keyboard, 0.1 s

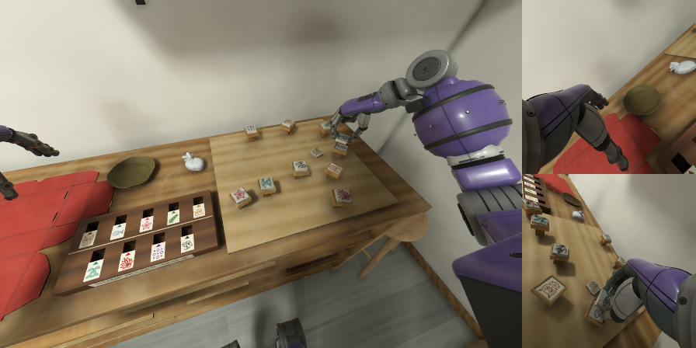R 252 335 432, 0 100 0, -84 0 54, 29, tips 15 24 124, 23 67 125, 7 67 125, -10 42 56. L -484 277 241, 0 100 0, 11 0 -99, 96, tips 15 12 123, 21 -106 124, 4 -106 125, -13 -107 122. Base. Head -16 50. Camera 1230, 0 77 64, 100 0 0

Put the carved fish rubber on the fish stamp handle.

R> d1 x15
